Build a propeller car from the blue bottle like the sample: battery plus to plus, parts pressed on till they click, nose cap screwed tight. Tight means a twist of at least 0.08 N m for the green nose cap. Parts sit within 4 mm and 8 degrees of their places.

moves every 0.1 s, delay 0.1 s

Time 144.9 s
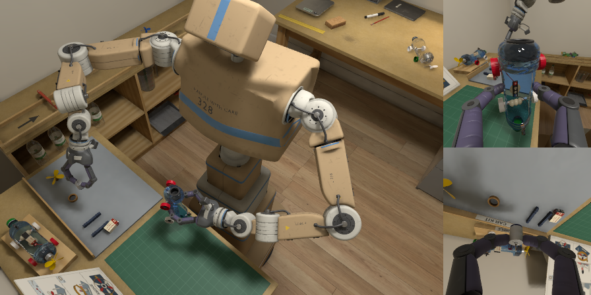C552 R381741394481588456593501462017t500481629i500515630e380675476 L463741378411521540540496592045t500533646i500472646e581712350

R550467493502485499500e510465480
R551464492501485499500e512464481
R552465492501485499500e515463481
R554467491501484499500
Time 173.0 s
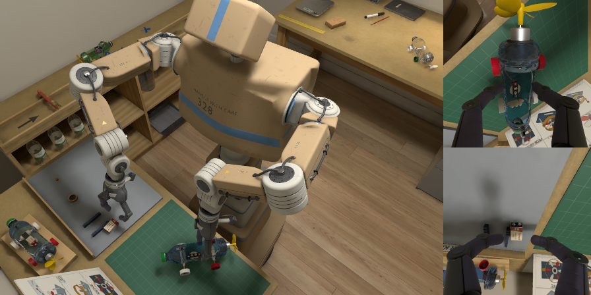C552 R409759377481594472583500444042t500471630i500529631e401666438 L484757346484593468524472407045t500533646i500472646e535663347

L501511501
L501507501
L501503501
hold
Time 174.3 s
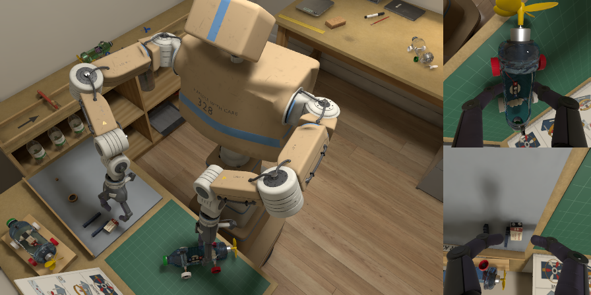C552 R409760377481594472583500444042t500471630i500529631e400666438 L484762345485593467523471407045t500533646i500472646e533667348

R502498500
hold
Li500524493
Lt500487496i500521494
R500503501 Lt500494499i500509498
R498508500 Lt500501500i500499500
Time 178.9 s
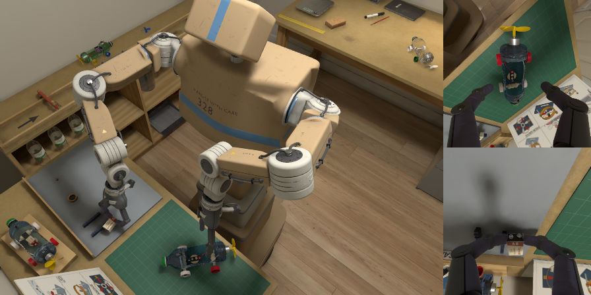C552 R408765374481594471584500445021t500478630i500516631e401671436 L486743349485593468523472407083t500550646i500450646e537651350

hold
R501498501
hold
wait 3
R501492501 L497493504497510499500t500488500i500512500
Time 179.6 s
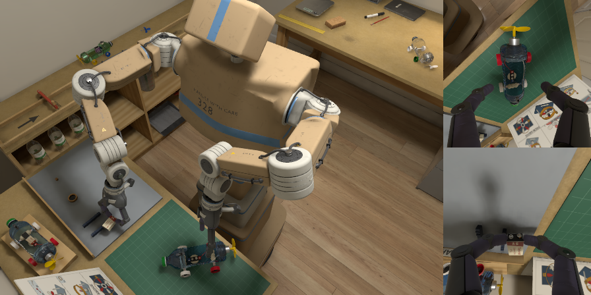C552 R408764374481594471584500445021t500478630i500516631e401670437 L486743349485593468523472407083t500550646i500450646e537651350

R501485501 L492486506495522498500
R501475501500499500500e501484501 L487479508491535497500i500512500
R502469500500496499500e500480503 L484475510488544496500t500492500i500512500
R509470499501485497500e496480508 L483473511485546495500t500498500i500504500
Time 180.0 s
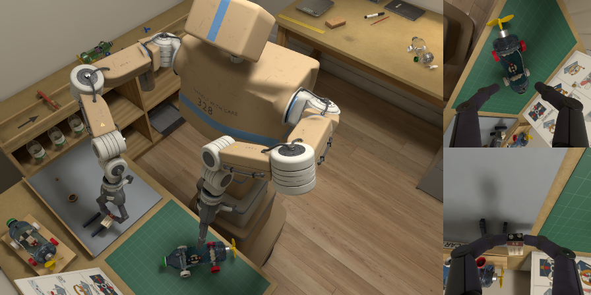C552 R408757374482594471584500446021t500478630i500516631e401667437 L482738351476591466488463408059t500539646i500462646e538648351

R515474497501474494500 L483474511484545495500t500490499i500514498
R519480496500466493500 L483477513481545494500t500496500i500503500
R521485495498462492500 L484481515479545494500t500496500e501489506
R523486495495459491500 L486485518477544495500t500493499i500510498e498490507
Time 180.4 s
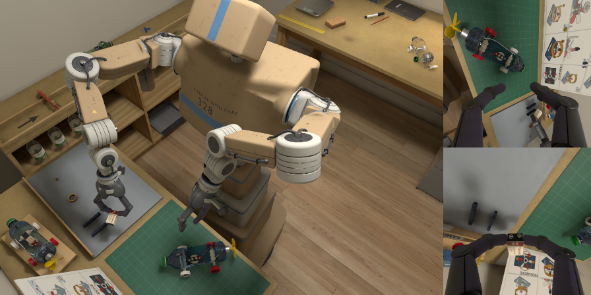C552 R414748372501595468598493481021t500478630i500516631e398660442 L475728356460585465435447445042t500531645i500472646e539641353

R525485494491457491500 L487489520477542495500t500500501i500499500
R525485494488457491500 L487490522474542494500t500501501
R525487494485459491500 L488491521473540494500
R524488494483460491500 L490492518476534496500t500501500i500497501
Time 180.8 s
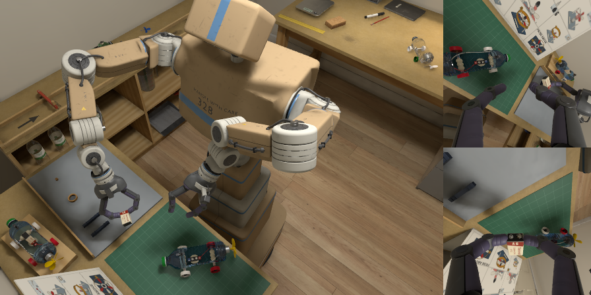C552 R425743369532588466590483540021t500478630i500516631e395660446 L468723364445576465417446512041t500530646i500472646e537637357

R523489494481463492500 L493494513482524497500
R524491494478464492500 L497496508490513499500
R525492494475465491500 L500498504496505500500
R525493494473468490500
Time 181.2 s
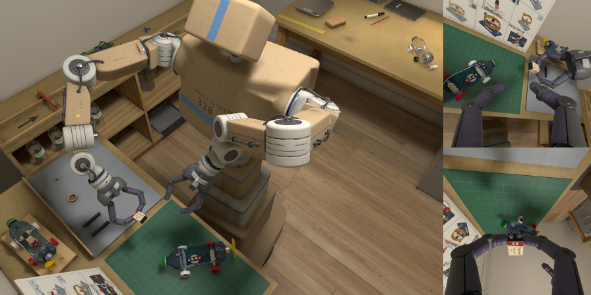C552 R435739366560573467554493584021t500478630i500516631e394665445 L465721368438571467424455546044t500530646i500470647e534637359

R525494494472471490500
R525495494469472490500
R526494494466473489500
R525494494466477489500i500479486
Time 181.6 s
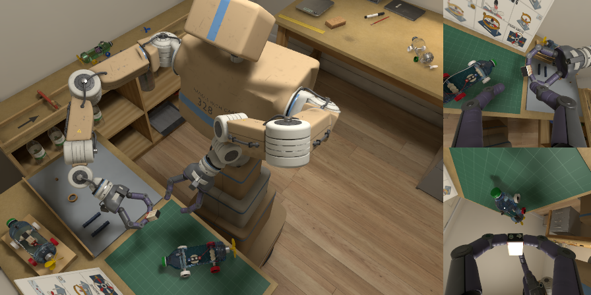C552 R446736363582551472516527595021t500478630i500516631e396675442 L465722368437571467424455547044t500530646i500470647e534637359

R524495494467480489500
R522496495470484489500 L501498501
R518496496476488491500
R511497499485494494500
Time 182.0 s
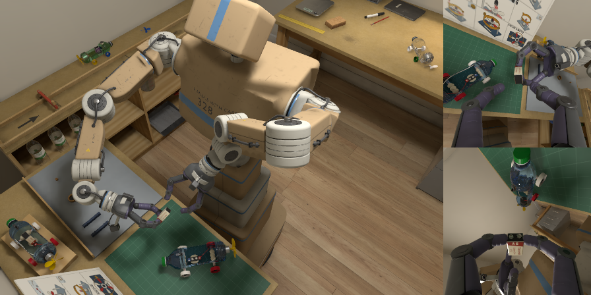C552 R455734360594527479499565576021t500478630i500516631e404689436 L465721368437571467424455547044t500530646i500470647e534637359

L501499501
hold
hold
hold
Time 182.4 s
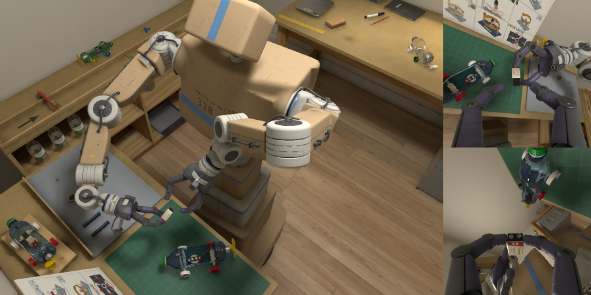C552 R456733360595522480498572570021t500478630i500516631e407694434 L465721368437571467424455547044t500530646i500470647e534637359

hold
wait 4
R502498503
hold
R501498502
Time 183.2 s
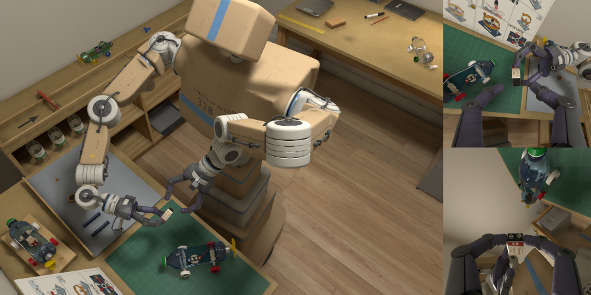C552 R456733360595522480499571570021t500478630i500516631e407694435 L465721368437571467424455547044t500530646i500470647e534637359

hold
L501499501t500495500i500505500
L499502499
L496506497501500499500t500495500i500505500
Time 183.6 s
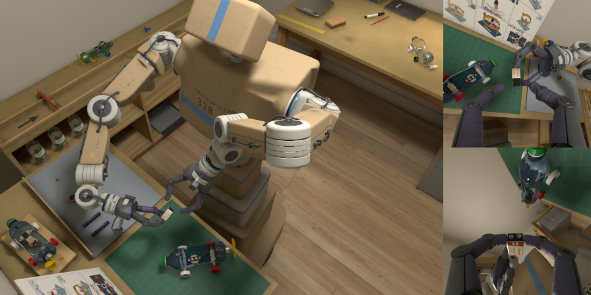C552 R456733360595522480499571570021t500478630i500516631e407694435 L465722368437571467424455547039t500528646i500472647e534637359

L493509495t500494499i500509498
L491511494501500499500t500499500i500501500
L492509495
L495505498e500507496
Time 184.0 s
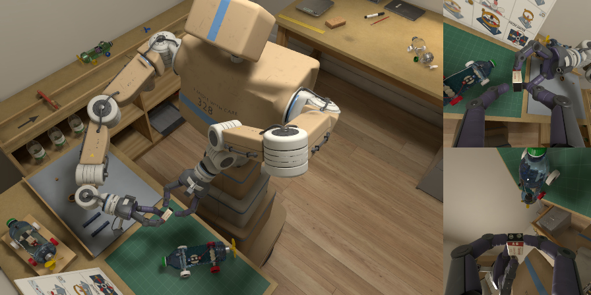C552 R456733360595522480499571570021t500478630i500516631e407694435 L462726365439572468423455546029t500523646i500478646e533641357

L499502500i500499500e501503498
Le501502498
hold
hold
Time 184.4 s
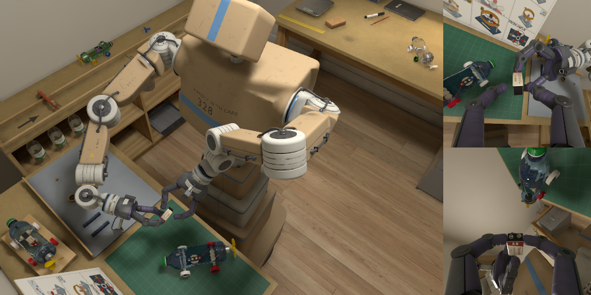C552 R456733360595522480499571570021t500478630i500516631e407694435 L461727365439572468423455546031t500524646i500476646e533643356

Lt500495500i500504500
hold
Lt500495500i500504500
Lt500495500i500504500
Lt500495500i500504500
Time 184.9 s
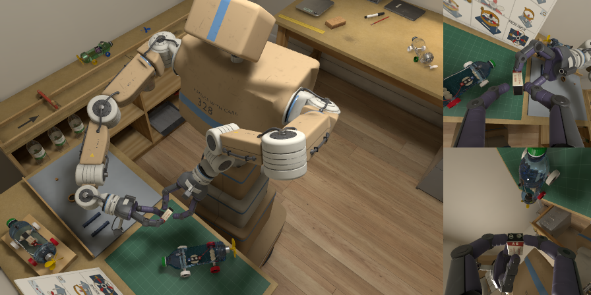C552 R456733360595522480499571570021t500478630i500516631e407694435 L461727365439572468423455546023t500520646i500480646e533643356

Lt500495500i500504500
Lt500501500i500504500
Li500504500
Li500505500
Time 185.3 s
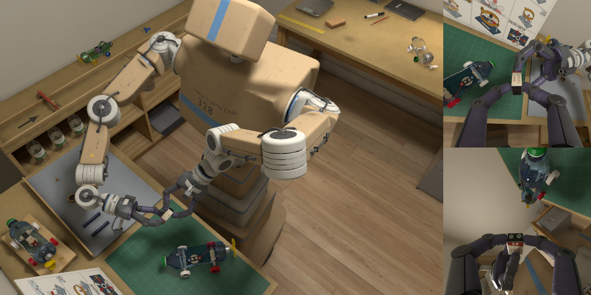C552 R456733360595522480499571570021t500478630i500516631e407694435 L461727365438572468423455546016t500516646i500484646e533643356

Li500502500
Lt500485494i500518492
Lt500472486i500535478
Lt500464478i500545465
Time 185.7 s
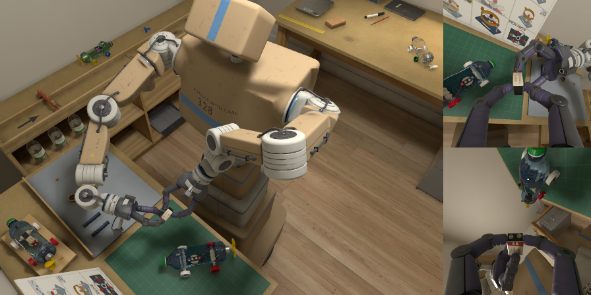C552 R456733360595522480499571570021t500478630i500516631e407694435 L461727365439572468423455546013t500517646i500487646e533643356

Lt500466479
Li500545465
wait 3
L501498502
hold
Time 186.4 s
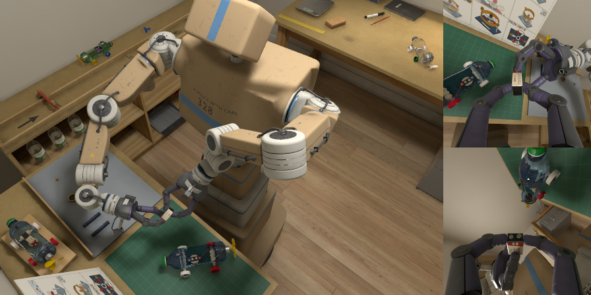C552 R456733360595522480499571570021t500478630i500516631e407694435 L461727365439572468423455546010t500514645i500487646e533643356

L502497502
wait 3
Rt500506498i500488494
Rt500500499i500499500
Rt500498500i500502500
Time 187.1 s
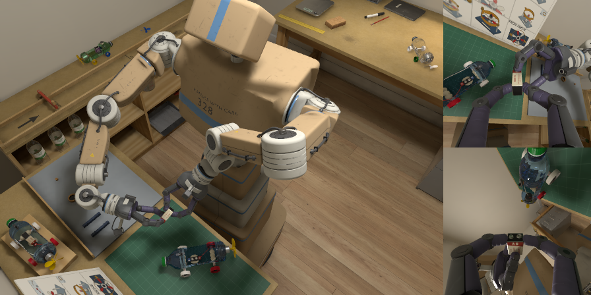C552 R456733360595522480499571570021t500478630i500515631e407693435 L461727365439572468423455546010t500514645i500487646e533643356

Rt500496500i500504500
Rt500492501i500511499
Rt500494500 L501499501
Rt500500499i500507500
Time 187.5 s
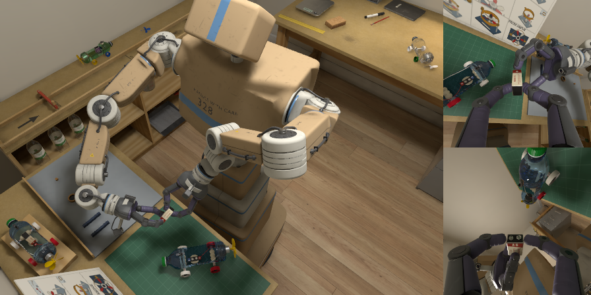C552 R456733360595522480499571570027t500475630i500518631e407694435 L461727365439572468423455546010t500514645i500487646e533642356

Rt500503499i500502500
Rt500503500
hold
hold
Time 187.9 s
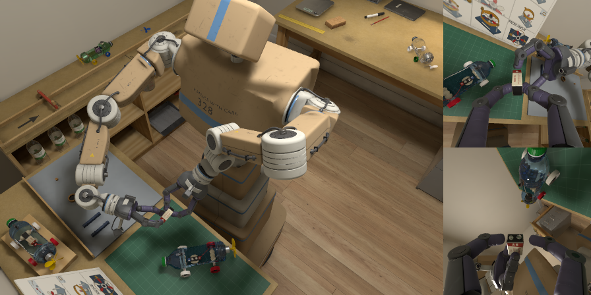C552 R456733360595522480499571570037t500473630i500526631e407694435 L461727365439572468423455546010t500514645i500487646e533642356

hold
R494497503 L504499497508493502500
R486495505 L507499493517484504500
R477492509 L511500488525475505500
R472489512 L513500486529469506500
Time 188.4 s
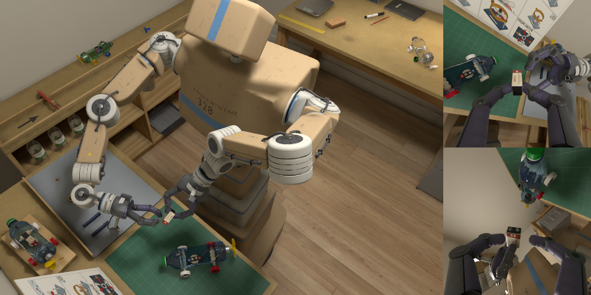C552 R452732361595522480499571570037t500473630i500526631e406693435 L463727363441575470420447527010t500514645i500487646e536643354

R466487517 L515500484532463506500
R463486521 L515500483534460505500e524508487
R464487522500499500500 L515501483533459504500e521507490
R471488518 L514502483529461503500
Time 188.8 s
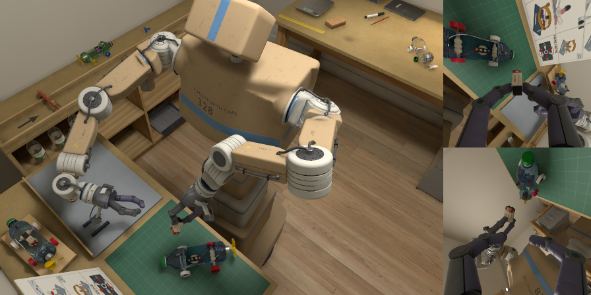C552 R438728368595522479499571570037t500473630i500526631e400690441 L468728356449583478427445459010t500514645i500487646e546647348

R484492511 L514505484527461502500
L514507484526460501500
L515509484525459500500
L514509484524460499500
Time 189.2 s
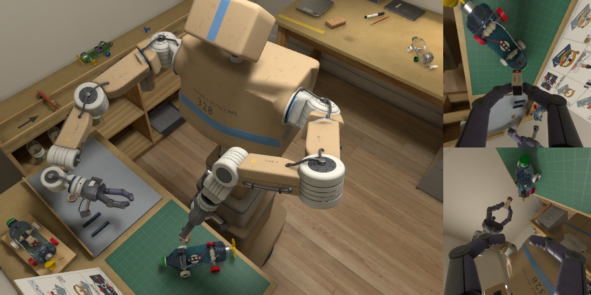C552 R431726371595522480498571570037t500473630i500526631e396689444 L474731349458590486466470411010t500514645i500487646e552651344

L512511485521462499500t500468481i500546464
L511513488517467498500e501512496
L508516493511478499500e499512497
L504518497506489499500e499512497
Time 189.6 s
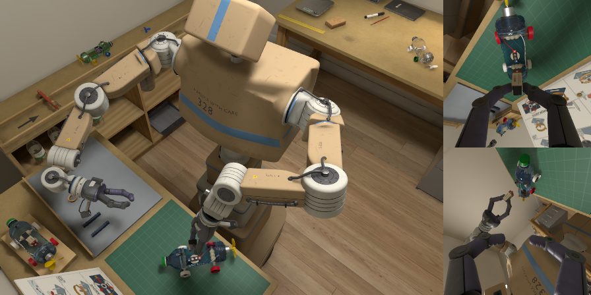C552 R432726371596522480498571570037t500473630i500526631e396689444 L479737343466594492515497401010t500514645i500487646e554656342

L502517500e497511498
L501512501
L501506501
hold
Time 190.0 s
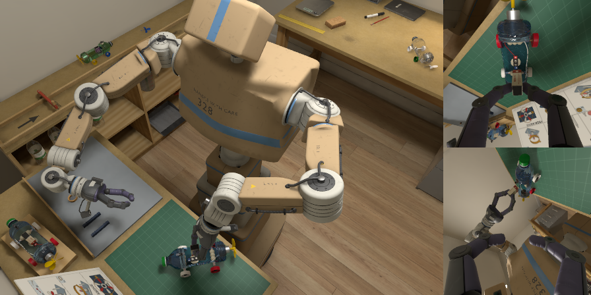C552 R432726371596522480498571570037t500473630i500526631e396689444 L479743343467594494520500402010t500514645i500487646e554660341

hold
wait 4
L499505502500500501500
L497511502500501502500
L496515502500501502500
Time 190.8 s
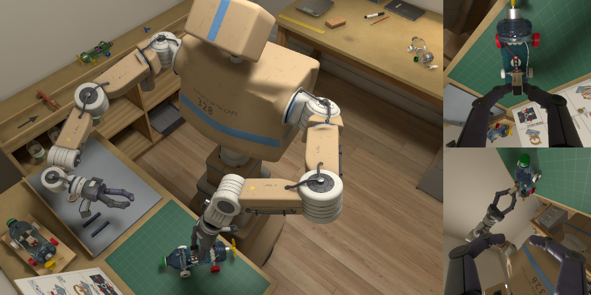C552 R432726371596522480498571570037t500473630i500526631e396689444 L479745343466594494520501402010t500514645i500487646e553661341

L497515502500501502500
L499514502
L500513501
L500511501
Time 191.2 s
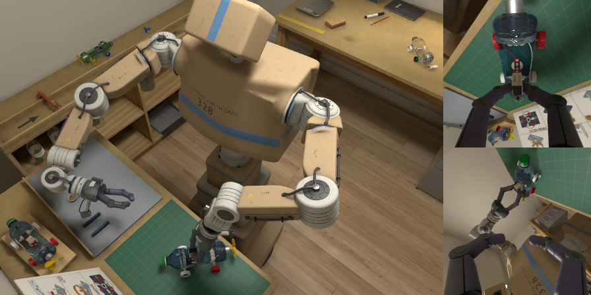C552 R432726371596522480498571570037t500473630i500526631e396689444 L477752343464593494518501402010t500514645i500487646e553666340

L501509501
L501505501
L501501501
hold
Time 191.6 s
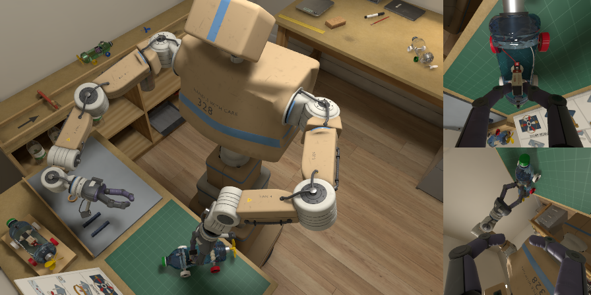C552 R432726371596522480498571570037t500473630i500526631e396689444 L477755343464593494518501402010t500514645i500487646e552669340

hold
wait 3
L501500500501500500500
L500501500
L501503500
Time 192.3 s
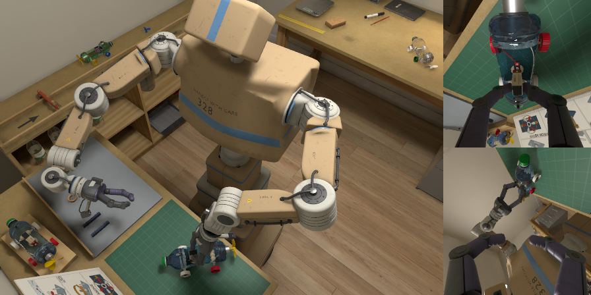C552 R432726371596522480498571570037t500473630i500526631e396689444 L477756343464593495518502402010t500514645i500487646e552669340

L501503501
L502504502500500499500
L501505502
L502507502
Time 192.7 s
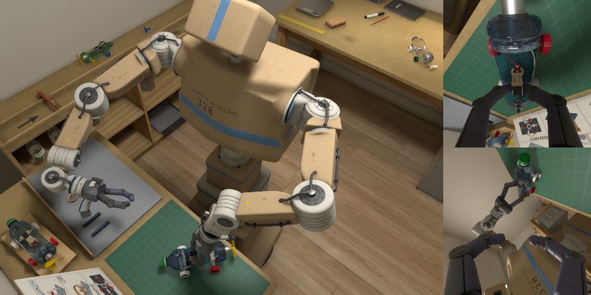C552 R432726371596522480498571570037t500473630i500526631e396689444 L477757343465593495518502402010t500514645i500487646e552670340

L503509502
L504511502
L504512502t500467479i500545466
hold
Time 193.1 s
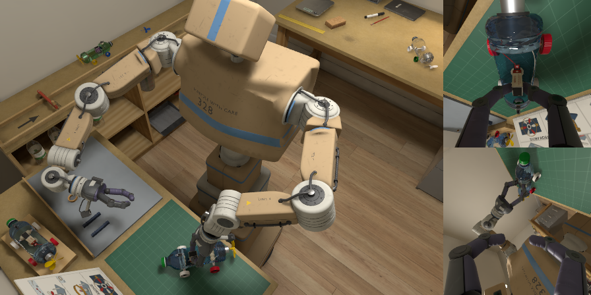C552 R432726371596522480498571570037t500473630i500526631e397689444 L477758343464593495518501402010t500514645i500488645e552671340

L504509503
L503504502
L503499502
L502496501
L501494501
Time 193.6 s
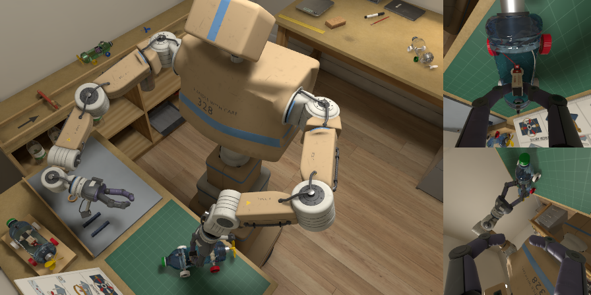C552 R432726371596522480498571570037t500473630i500526631e397689443 L477758343465593495518502402010t500514644i500487645e552671340

L501493501
R502498503 L501493501
hold
hold
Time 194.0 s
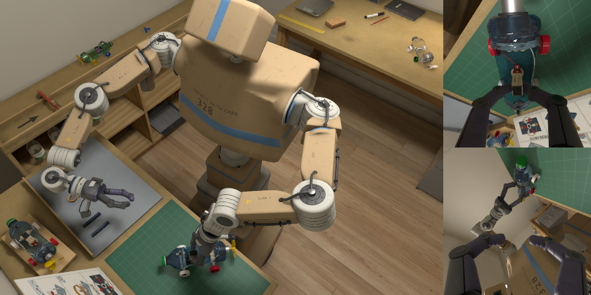C552 R432726371596522480498571570037t500473630i500526631e396689444 L477756343465594495518502402010t500514644i500487645e552670340

hold
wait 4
L501500501
L501501502
L501503502
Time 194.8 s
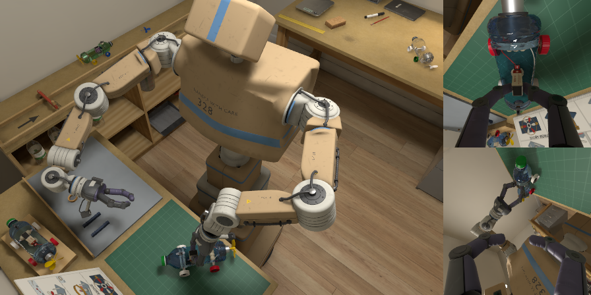C552 R432726371596522480498571570037t500473630i500526631e396689444 L477756343465594495518502402010t500514644i500487645e552670340

L500502502501500501500
L500501501
L501499500500500500500
hold
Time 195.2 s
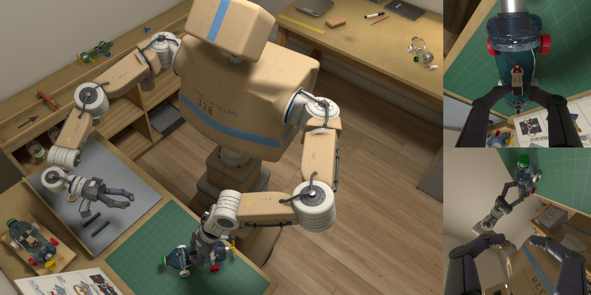C552 R432726371596522480498571570037t500473630i500526631e396689444 L477758343464593496518503402010t500514644i500487645e552671340

hold
L501499501
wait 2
L501499501
hold
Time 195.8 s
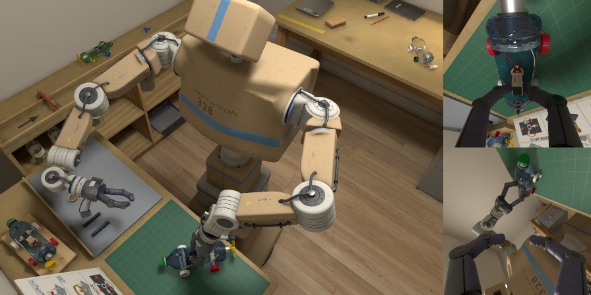C552 R432726371596522480498571570037t500473630i500526631e396689444 L477758343465594496518503402010t500514644i500487645e552671340

hold
hold
L501499500500501500500
L501499500500502500500
L501499500500503500500
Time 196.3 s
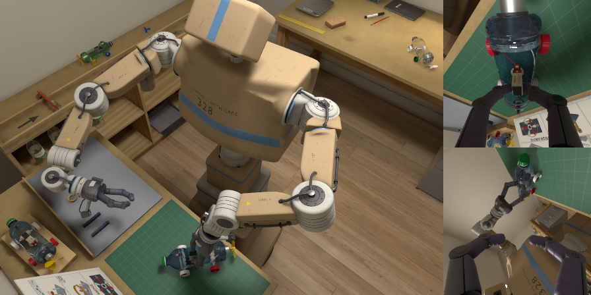C552 R432726371596522480498571570037t500473630i500526631e396689444 L477758343465594496517503402010t500514644i500487645e552671340

hold
hold
L501499500500501500500
hold
